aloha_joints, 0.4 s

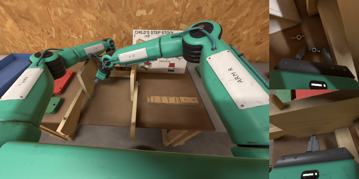R joints 102 -7 -115 77 -58 31 159, 559 278 87, 1 61 -79, 100 -1 1, 0. L joints 86 23 -98 51 -67 81 -94, 745 169 18, -17 -29 -94, -88 48 1, 57. Torso joints 602. Base. Camera 133 7 537, 63 4 -78, 6 -100 0
[1.495, 0.394, -1.708, 0.891, -1.172, 1.417, -1.632, 0.52, 1.782, -0.120, -2.003, 1.344, -1.010, 0.546, 2.773, 0.00, 0.602, 0.000, 0.000, 0.000]

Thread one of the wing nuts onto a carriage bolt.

[1.493, 0.392, -1.706, 0.887, -1.170, 1.419, -1.635, 0.27, 1.782, -0.120, -2.003, 1.343, -1.010, 0.546, 2.772, 0.00, 0.602, 0.000, 0.000, 0.000]
